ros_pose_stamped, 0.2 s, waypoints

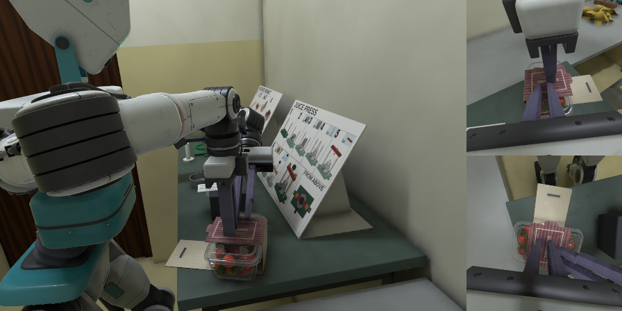R 391 -210 84, 1 0 -100, 30 95 0, 14. L 422 -175 89, -23 -73 -64, -96 30 0, 14. Base. Camera 356 -748 424, 9 94 -32, 99 -12 -6
right_pose: {position: {x: 0.3915, y: -0.2102, z: 0.0839}, orientation: {x: 0.152, y: 0.988, z: 0.000, w: 0.005}}
right_gripper: {position: 0.0143}
left_pose: {position: {x: 0.4224, y: -0.1745, z: 0.0892}, orientation: {x: 0.537, y: -0.729, z: 0.252, w: 0.341}}
left_gripper: {position: 0.0141}
base: {forward: 0.0000, left: 0.0000, turn_left: 0.000}

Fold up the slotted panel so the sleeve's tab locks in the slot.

right_pose: {position: {x: 0.3872, y: -0.2090, z: 0.0969}, orientation: {x: 0.152, y: 0.988, z: 0.001, w: 0.003}}
right_gripper: {position: 0.0142}
left_pose: {position: {x: 0.4235, y: -0.1745, z: 0.0853}, orientation: {x: 0.537, y: -0.730, z: 0.250, w: 0.341}}
